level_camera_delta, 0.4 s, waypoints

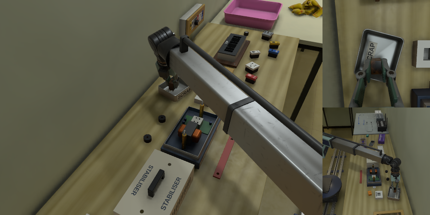R 29 586 800, 16 94 30, 89 0 -46, 20. Camera 639, -2 67 75, 100 3 0

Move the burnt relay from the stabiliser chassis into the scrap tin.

R500515500500500500480
